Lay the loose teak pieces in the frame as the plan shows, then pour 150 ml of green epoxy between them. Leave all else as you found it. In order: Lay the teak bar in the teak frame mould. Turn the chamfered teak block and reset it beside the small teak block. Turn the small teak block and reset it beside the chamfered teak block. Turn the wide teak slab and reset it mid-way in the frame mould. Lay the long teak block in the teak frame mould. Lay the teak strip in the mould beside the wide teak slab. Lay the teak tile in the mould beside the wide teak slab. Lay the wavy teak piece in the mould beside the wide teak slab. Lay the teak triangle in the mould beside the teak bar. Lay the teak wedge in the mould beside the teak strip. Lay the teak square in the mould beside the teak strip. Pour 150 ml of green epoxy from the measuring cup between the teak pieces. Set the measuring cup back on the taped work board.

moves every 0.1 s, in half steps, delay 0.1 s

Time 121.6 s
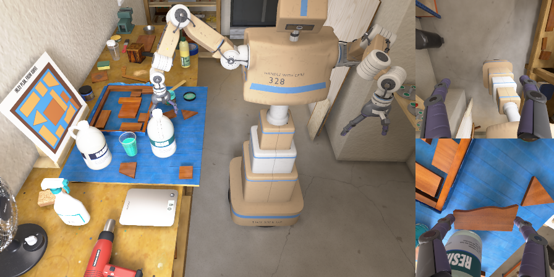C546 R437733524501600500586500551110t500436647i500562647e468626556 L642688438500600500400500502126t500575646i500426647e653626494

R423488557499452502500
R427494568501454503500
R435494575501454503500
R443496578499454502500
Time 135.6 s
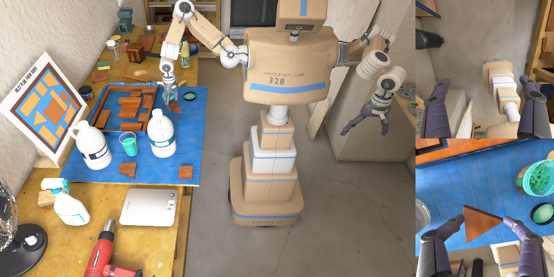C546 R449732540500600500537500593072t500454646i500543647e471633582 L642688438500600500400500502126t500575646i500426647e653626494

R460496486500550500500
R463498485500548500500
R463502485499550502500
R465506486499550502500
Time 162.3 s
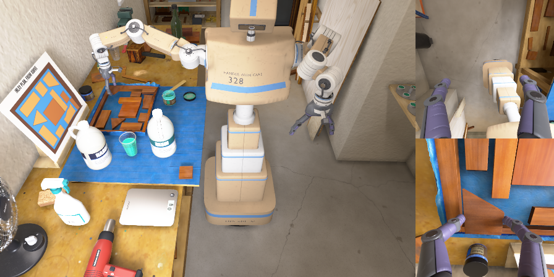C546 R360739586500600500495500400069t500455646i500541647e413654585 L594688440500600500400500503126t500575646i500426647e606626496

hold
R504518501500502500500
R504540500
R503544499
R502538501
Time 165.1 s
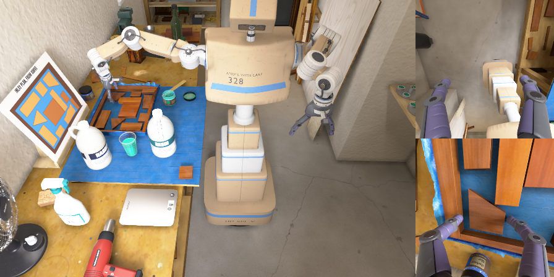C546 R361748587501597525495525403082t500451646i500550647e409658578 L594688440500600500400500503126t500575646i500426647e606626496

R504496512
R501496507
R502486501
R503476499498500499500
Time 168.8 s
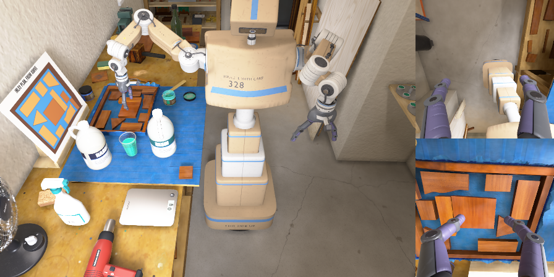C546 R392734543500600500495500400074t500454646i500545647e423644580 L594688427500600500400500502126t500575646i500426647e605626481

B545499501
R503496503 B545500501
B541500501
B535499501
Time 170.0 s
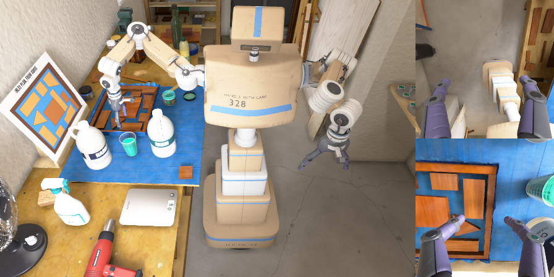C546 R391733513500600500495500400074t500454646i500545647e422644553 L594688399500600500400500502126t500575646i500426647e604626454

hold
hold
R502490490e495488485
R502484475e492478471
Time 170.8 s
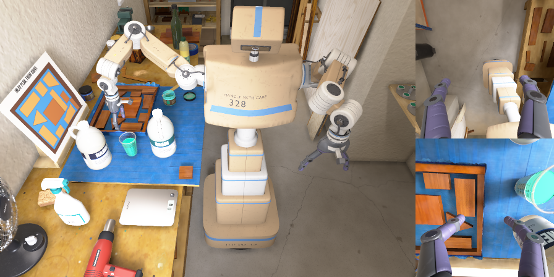C546 R390729504500600501495501400074t500454646i500545647e419640545 L594688398500600500400500502126t500575646i500426647e604626454

R500474452e490478455
R500474452e490480455
R500474451e490482455
R500474451e493480452
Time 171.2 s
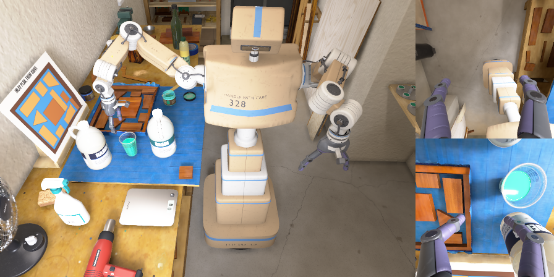C546 R390724493500600501495501400074t500454646i500545647e417636536 L594688398500600500400500502126t500575646i500426647e605626454

R504476452e495484455
R505474450
R507476451
R510478452e498488456
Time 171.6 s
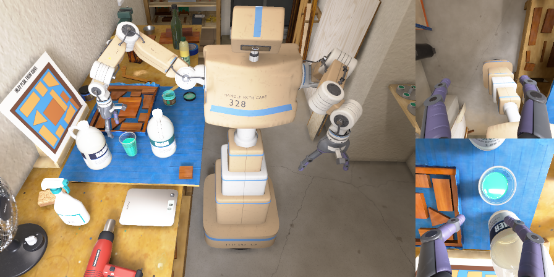C546 R390719482500600501495501400074t500454646i500545647e416633527 L594688398500600500400500502126t500575646i500426647e605626454

R513478451e505480455
R518478451e505484455
R521482452
R525484454498498499500
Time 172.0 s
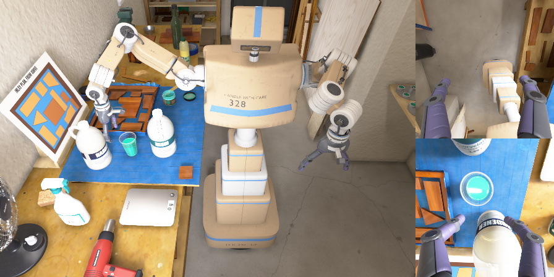C546 R392716471500600501495501400074t500454646i500545647e417630518 L594688398500600500400500502126t500575646i500426647e605626454

R527484455498484499500
R531486456500468500500
R534488458500456500500
R537490461498450499500
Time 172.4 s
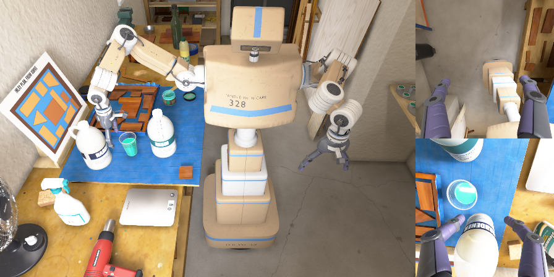C546 R398713461500600501511501401074t500454646i500545647e418627510 L594688398500600500400500502126t500575646i500426647e605626454

R538492464498448499500
R540492464498448499500
R543494463500446500500
R544496466500448500500
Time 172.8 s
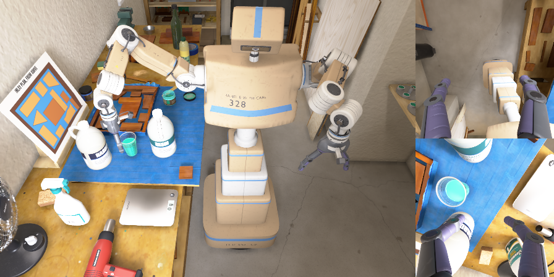C546 R406712452500600500548500412074t500454646i500545647e421625503 L594688398500600500400500502126t500575646i500426647e605626454

R543496468498448499500
R544496470498448499500
R546498471498448499500e510498470
R548500472500448500500e502506468
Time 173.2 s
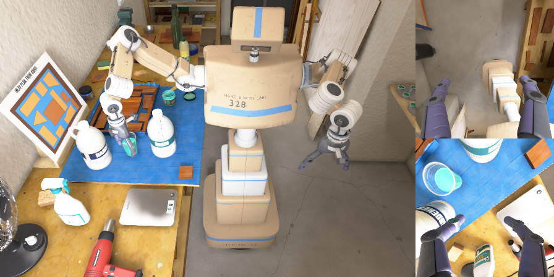C546 R415712445499600500578501437074t500454646i500545647e424623497 L594688398500600500400500502126t500575646i500426647e605626454

R549502474500450500500
R551504475498448499500e506506468
R551506480498448499500e503510471
R552508482500448500500e501512470
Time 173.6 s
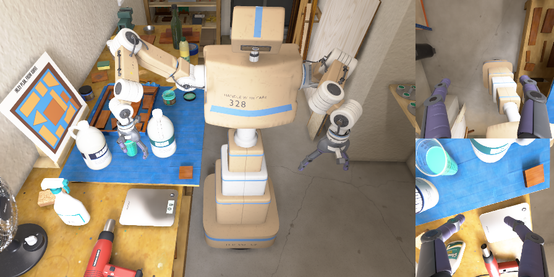C546 R425714438499600500596501471074t500454646i500545647e425624492 L594688398500600500400500502126t500575646i500426647e605626454

R553510487500448500500e501512470
R554512489501448498500
R553516496499448497500
R554518500498448499500e506508474
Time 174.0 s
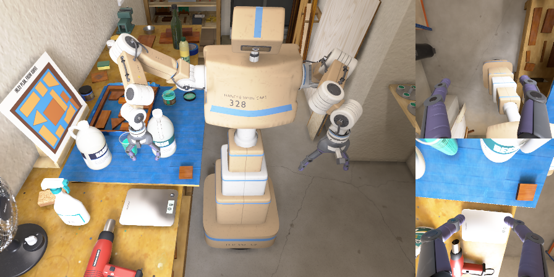C546 R434716435499600500600501505074t500454646i500545647e425625487 L594688398500600500400500502126t500575646i500426647e605626454

R552518504500450500500e498518473
R551520508500448500500e500516474
R549524511501448498500
R549524513501448498500e505512476
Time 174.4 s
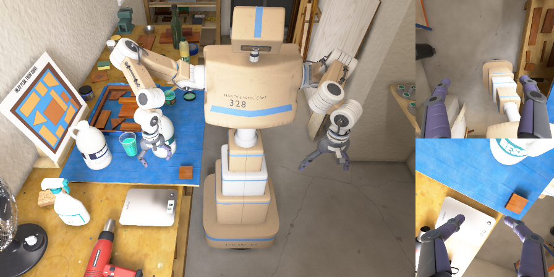C546 R447722436499600500588501547074t500454646i500545647e426627481 L594688398500600500400500502126t500575646i500426647e605626454

R548524515498448499500e502518473
R548524515498448499500e507514473
R547524517500448500500e512512470
R546526519500448500500e511518468
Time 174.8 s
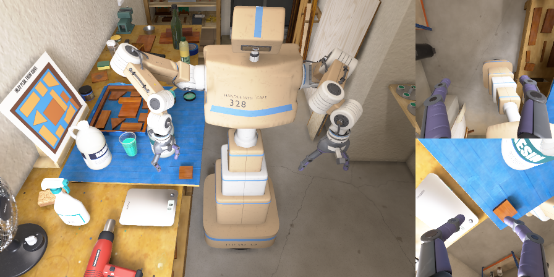C546 R457728438499600500564500577074t500454646i500545647e428630476 L594688398500600500400500502126t500575646i500426647e605626454

R546526521501448498500e506522468
R544526520501450498500e507526466
R544526520500450500500e515522463
R545524518500450500500
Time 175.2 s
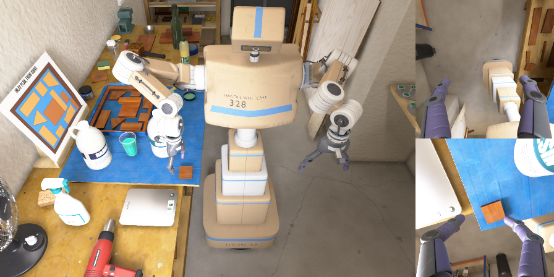C546 R466734442500600500530500595074t500454646i500545647e430635469 L594688398500600500400500502126t500575646i500426647e604626454

R539520516500458500500
R531516515498468499500
R518508509498480499500
R509502506501490498500
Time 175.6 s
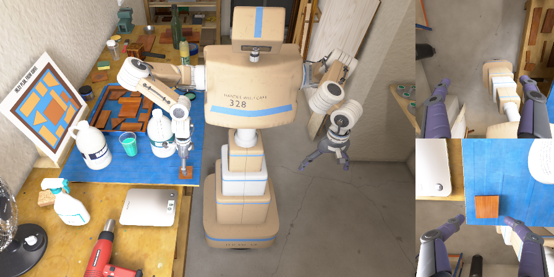C546 R473738445499600499502501600074t500454646i500545647e434635464 L594688398500600500400500502126t500575646i500426647e605626454

hold
R503498503500500500500
hold
hold
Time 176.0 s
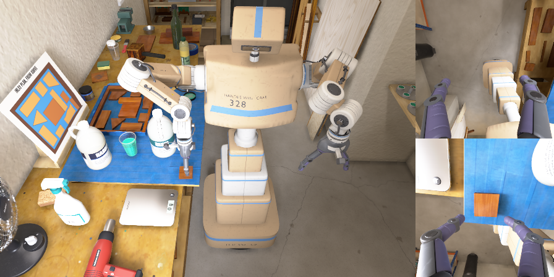C546 R474739445500600500499500600074t500454646i500545647e435636464 L594688398500600500400500502126t500575646i500426647e605626454

hold
R500522506
R498548510
R499554508
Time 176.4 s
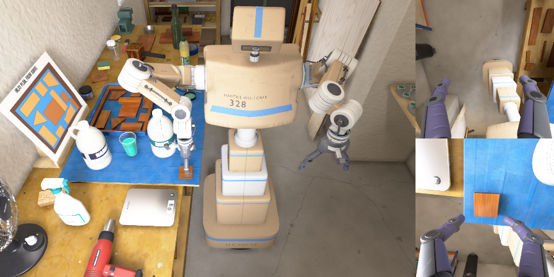C546 R474742445500600500499500600074t500454646i500545647e435639461 L594688398500600500400500502126t500575646i500426647e605626454

R500544504
R501530503
R504518501
hold
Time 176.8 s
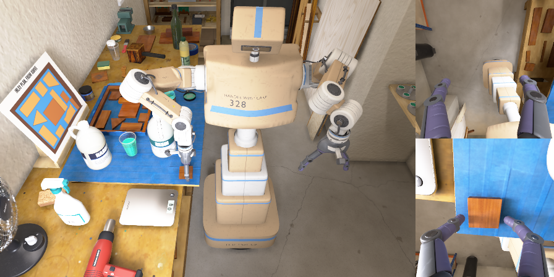C546 R473752446500600500500500600074t500454646i500545647e436644457 L594688398500600500400500502126t500575646i500426647e605626454

R501500503
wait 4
Ri500501500
R499498502
hold
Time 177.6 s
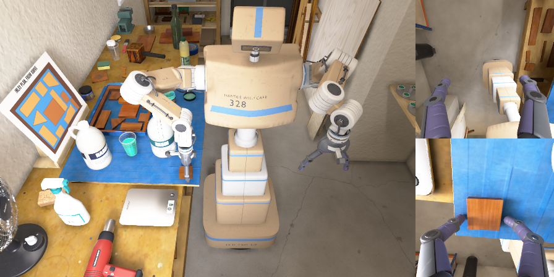C546 R473752446500600500500500600074t500454646i500545647e436644457 L594688398500600500400500502126t500575646i500426647e605626454

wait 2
Rt500505500i500495500
hold
Rt500505500
Rt500505500i500495500
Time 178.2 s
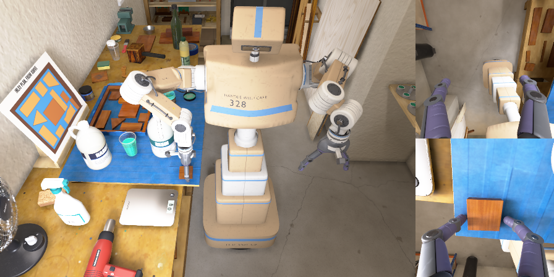C546 R473752446500600500500500600067t500459646i500542647e436644457 L594688398500600500400500502126t500575646i500426647e605626454

Rt500505500i500495500
Rt500505500i500495500
Rt500505500i500495500
Rt500505500i500495500
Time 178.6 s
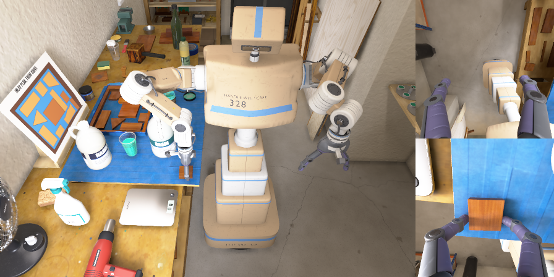C546 R473752446500600500499500600058t500464646i500539647e436644457 L594688398500600500400500502126t500575646i500426647e605626454

Rt500503500i500495500
Rt500508498i500485498
Rt500514496i500476495
Rt500515496i500475494
R503492503t500516496i500474494
R503482503
R501470503
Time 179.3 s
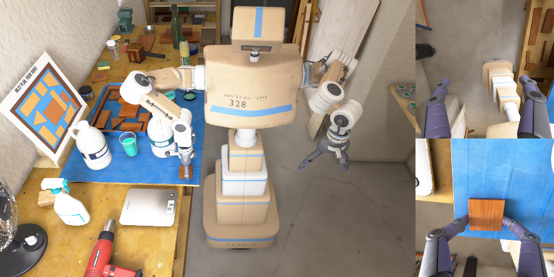C546 R473752446500600500500500600054t500466646i500537646e436643458 L594688398500600500400500502126t500575646i500426647e605626454

R502456501
R502444501
R500434500e489466532
R484430487
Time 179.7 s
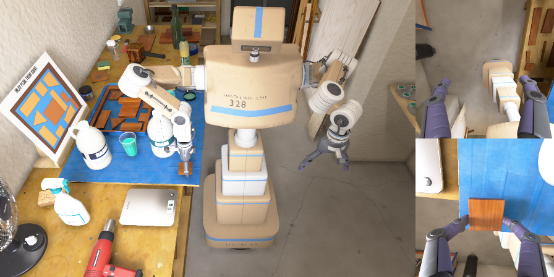C546 R473742446500600500499500600054t500466646i500537646e434636464 L594688398500600500400500502126t500575646i500426647e605626454

R461430463500502500500
R443436445
R432444434
R421454451
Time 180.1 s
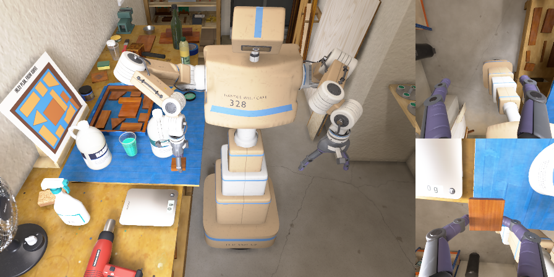C546 R463728437501600500500500600054t500466646i500537646e429632473 L594688398500600500400500502126t500575646i500426647e604626454

R410462483
R403470521499502502500
R407478549
R413484566e457510575
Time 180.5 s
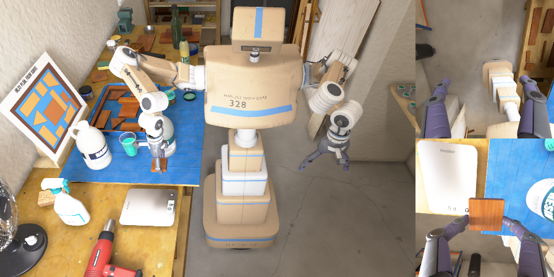C546 R444721435501600500501500600054t500466646i500537646e420633485 L594688398500600500400500502126t500575646i500426647e605626454

R416488574e469498582
R420490580e483490586
R424490586e493484588
R427492585e503480583
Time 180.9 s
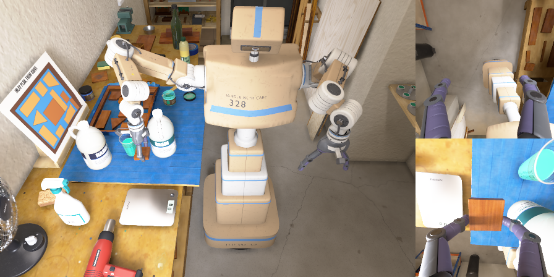C546 R426719451501600499501501600054t500466646i500537646e414633505 L594688398500600500400500502126t500575646i500426647e605626454

R428494588500502504500e507486578
R427494591 L503500503
R430494593
R433496592
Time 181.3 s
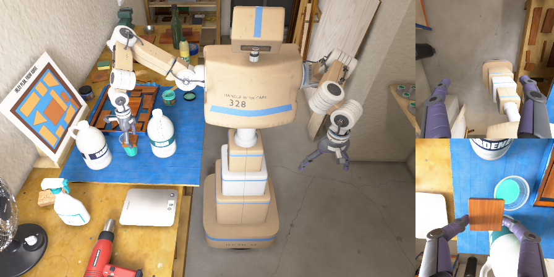C546 R410719469501600499502501600054t500466646i500537646e416632524 L594688398500600500400500502126t500575646i500426647e605626454

R433496592
R433496592503502503500
R436496591e516500541
R435496592e514502536
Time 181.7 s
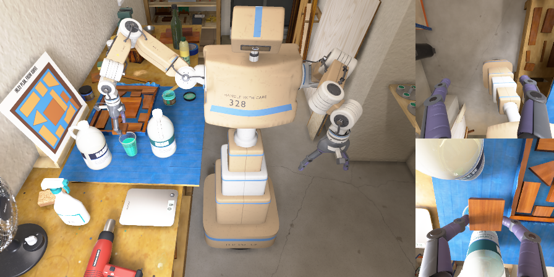C546 R396719488500600499503501600054t500466646i500537646e420631536 L594688398500600500400500502126t500575646i500426647e605626454

R435498592
R437498593
R436498595502502501500
R436498595
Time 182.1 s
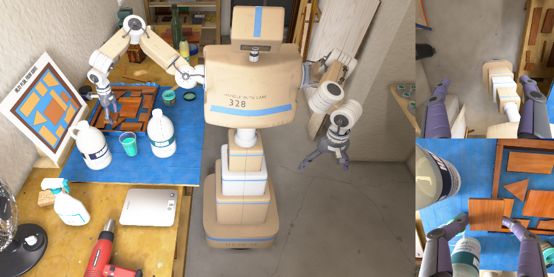C546 R382719507500600499503501600054t500466646i500537646e423631542 L594688398500600500400500502126t500575646i500426647e605626454

R437500593
R439502592
R440504595
R442506595501500503500
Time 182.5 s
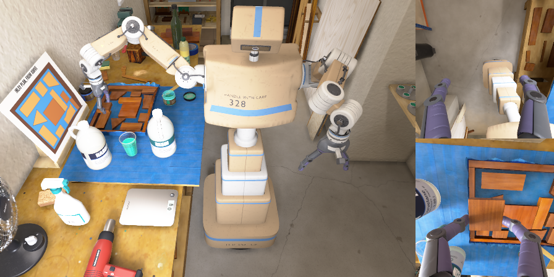C546 R368720527501600499504501600054t500466646i500537646e420634540 L594688398500600500400500502126t500575646i500426647e605626454

R443508593
R448514598
R456522599501502503500
R473536593
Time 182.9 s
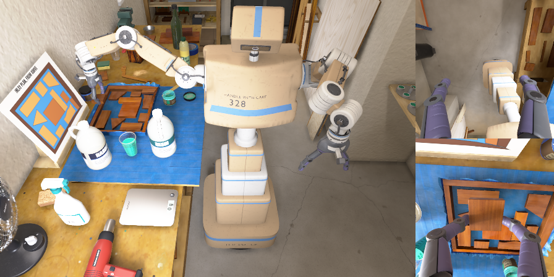C546 R357723548500600499504501600054t500466646i500537646e413644537 L594688398500600500400500502126t500575646i500426647e605626454

R497554583
R518560568502500501500
R528556548
R526540528
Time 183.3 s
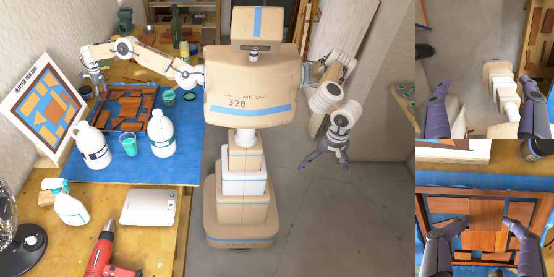C546 R356734564500600499505501600054t500466646i500537646e413652543 L594688398500600500400500502126t500575646i500426647e605626454

R516522513
R509508506
hold
R504498501
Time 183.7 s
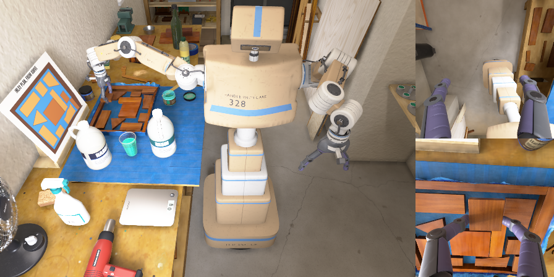C546 R359739567500600500505500600054t500466646i500537646e414653545 L594688398500600500400500502126t500575646i500426647e605626454

hold
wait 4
R504496500
hold
hold
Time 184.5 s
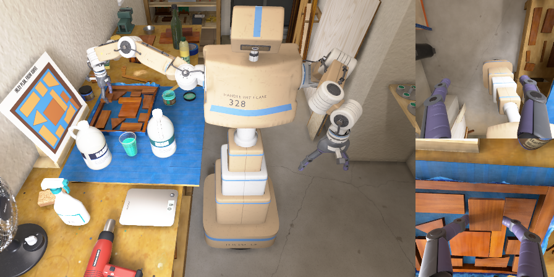C546 R359739567500600500505500600054t500466646i500537646e414653546 L594688398500600500400500502126t500575646i500426647e605626454

hold
R502518501500502500500
R502540501
R502544501
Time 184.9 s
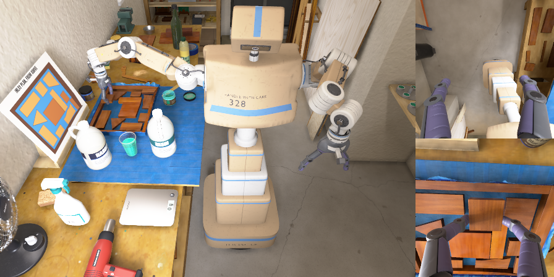C546 R359743566500600500506500600054t500466646i500537646e413656546 L594688398500600500400500502126t500575646i500426647e605626454

R501538503
R504528501
R504518501
R502510501
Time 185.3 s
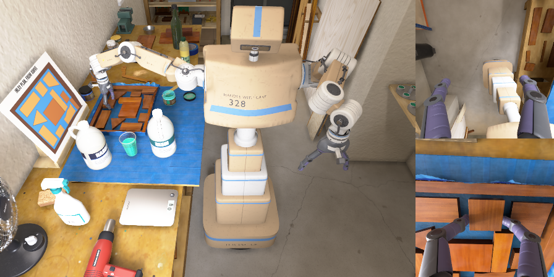C546 R359750566500600500506500600054t500466646i500537646e412660546 L594688398500600500400500502126t500575646i500426647e605626454

R502504501
hold
R504498501
hold
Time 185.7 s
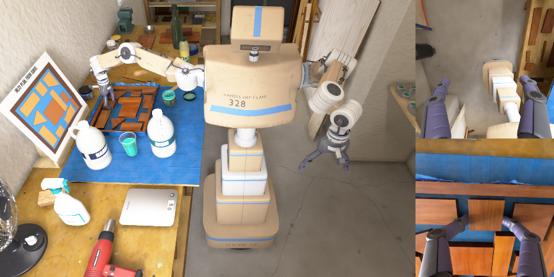C546 R359751566500600500506500600054t500466646i500537646e412661546 L594688398500600500400500502126t500575646i500426647e605626454

hold
Rt500512498i500481497
Rt500504499i500493499
Rt500499500i500501500
Rt500497500i500503500
Rt500496500i500505500
Rt500492500i500506500
Rt500494500
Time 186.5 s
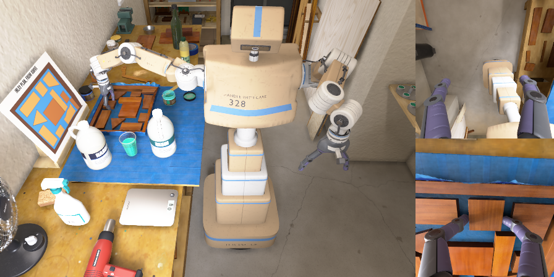C546 R359751566500600500506500600065t500460646i500542646e412661546 L594688398500600500400500502126t500575646i500426647e605626454

Ri500503500
R504494501i500501500
R504486501
R504474501i500498500
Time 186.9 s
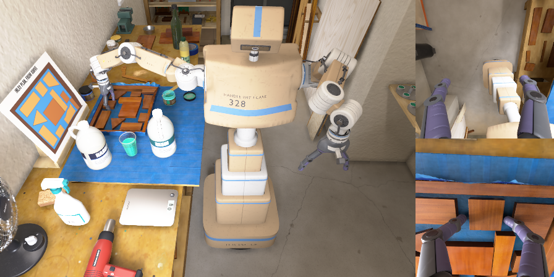C546 R359751566500600500506500600071t500457646i500544646e412660546 L594688398500600500400500502126t500575646i500426647e605626454

R503460503
R502450501
R502454501
R504462501
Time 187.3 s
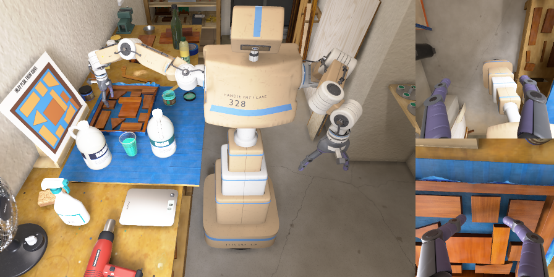C546 R359742566500600500506500600069t500457646i500543646e413654546 L594688398500600500400500502126t500575646i500426647e605626454

R503476503
R504488501
hold
hold
